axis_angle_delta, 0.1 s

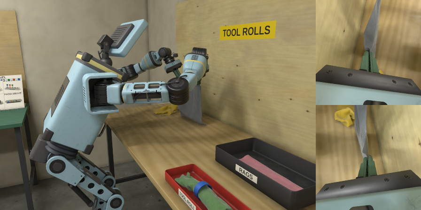R 632 -143 273, 30 52 -80, 94 1 35, 3. L 634 85 271, 29 -51 -81, -94 0 -34, 2. Base. Camera -137 -1403 501, 37 90 -24, 92 -38 -2

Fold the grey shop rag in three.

right position: -3.5 -0.1 -1.8; rotation: -0.32 0.94 -0.12 4.1; gripper: 0.6
left position: -3.5 -0.1 -1.8; rotation: 0.33 0.93 0.14 3.6; gripper: 0.5
base: 0.0 0.0 0.0
